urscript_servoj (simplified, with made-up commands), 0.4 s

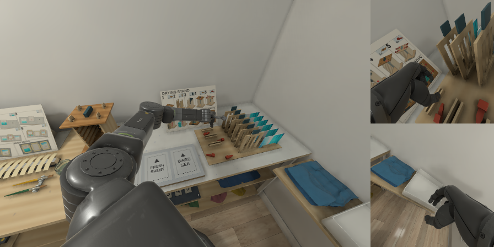R joints 110 66 -112 128 -123 86 -82, 417 -310 265, 0 0 -100, 83 -56 0, 34, tips 14 22 125, 23 71 125, 6 71 126, -10 40 66, -21 39 60. L joints 66 47 -88 65 30 -37 82, 651 395 89, 27 -5 -96, -87 -45 -22, 25, tips 15 -20 124, 15 -75 125, 6 -43 74, -10 -40 66, -21 -39 60. Torso joints 396. Base. Head 46 42. Camera 51 60 675, 52 53 -67, 72 -70 0
right: servoj([1.9216, 1.1540, -1.9613, 2.2369, -2.1492, 1.4991, -1.4278])
right: rq_move(165)
right: set_thumb([0.014, 0.022, 0.125])
right: set_index([0.023, 0.071, 0.125])
right: set_middle([0.006, 0.071, 0.126])
right: set_ring([-0.010, 0.040, 0.066])
right: set_little([-0.021, 0.039, 0.060])
left: servoj([1.1552, 0.8178, -1.5326, 1.1417, 0.5286, -0.6433, 1.4386])
left: rq_move(189)
left: set_thumb([0.015, -0.020, 0.124])
left: set_index([0.015, -0.075, 0.125])
left: set_middle([0.006, -0.043, 0.074])
left: set_ring([-0.010, -0.040, 0.066])
left: set_little([-0.021, -0.039, 0.060])
set_torso([0.396])
set_base([0.000, 0.000, 0.0000])
set_head([0.7977, 0.7280])

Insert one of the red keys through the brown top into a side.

right: rq_move(164)
right: set_thumb([0.015, 0.022, 0.125])
right: set_middle([0.006, 0.072, 0.126])
right: set_ring([-0.010, 0.040, 0.065])
left: servoj([1.1119, 0.6603, -1.4469, 1.1245, 0.4730, -0.9813, 1.7144])
left: rq_move(188)
left: set_thumb([0.015, -0.019, 0.124])
left: set_middle([0.006, -0.044, 0.073])
left: set_ring([-0.010, -0.040, 0.067])
set_head([0.7954, 0.7280])
